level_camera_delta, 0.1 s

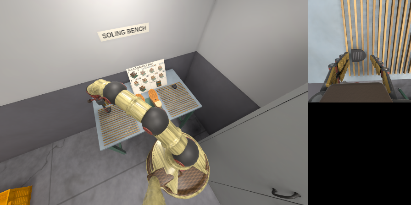R -459 892 493, 2 100 0, 41 -1 -91, 72. Base. Camera 956, 1 85 53, 100 -1 0

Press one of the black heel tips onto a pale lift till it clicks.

R495525501501500501500 B500500500
